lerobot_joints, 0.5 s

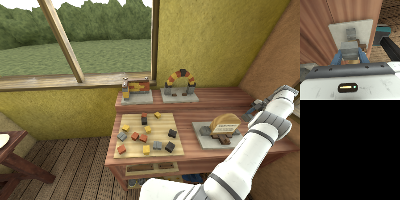R joints 45 66 30 12 100 -142, 584 -457 195, -4 34 -94, -99 -13 0, 48. Torso joints 531. Base. Head 8 39. Camera 9 161 753, 77 10 -63, 13 -99 0
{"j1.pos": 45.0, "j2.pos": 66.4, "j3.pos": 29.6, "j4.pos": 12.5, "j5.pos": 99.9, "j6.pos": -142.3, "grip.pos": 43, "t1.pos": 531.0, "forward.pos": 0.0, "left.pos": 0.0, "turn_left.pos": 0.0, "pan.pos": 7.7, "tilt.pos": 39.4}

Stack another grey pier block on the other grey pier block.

{"j1.pos": 44.6, "j2.pos": 65.0, "j3.pos": 46.6, "j4.pos": 12.2, "j5.pos": 85.0, "j6.pos": -146.4, "grip.pos": 36, "t1.pos": 531.1, "forward.pos": 0.2, "left.pos": 0.0, "turn_left.pos": 0.0, "pan.pos": 7.7, "tilt.pos": 39.4}
